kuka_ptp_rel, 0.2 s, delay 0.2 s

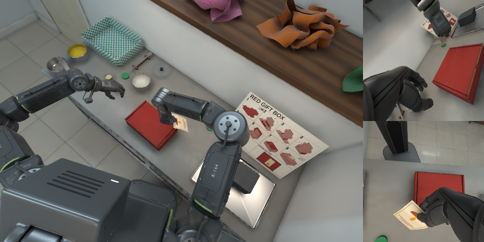R joints 105 11 -119 92 100 -69 -40, 485 -48 190, 31 -62 -72, -32 65 -69, 0, tips 12 34 104, 19 43 105, 5 43 104, -8 36 47, -18 35 43. L joints 61 70 -66 106 94 -49 -22, 512 253 211, 6 -7 -100, -63 77 -9, 26, tips 12 -20 105, 17 -59 106, 4 -59 105, -10 -59 102, -23 -61 92. Torso joints 742. Base. Camera 146 -116 967, 41 4 -91, 28 -96 8

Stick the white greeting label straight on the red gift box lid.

R: PTP_REL {A1 -0.62, A2 -3.91, A3 0.79, A4 -1.71, A5 -1.39, A6 -0.37, A7 -4.99}
L: GRIP(26.7)
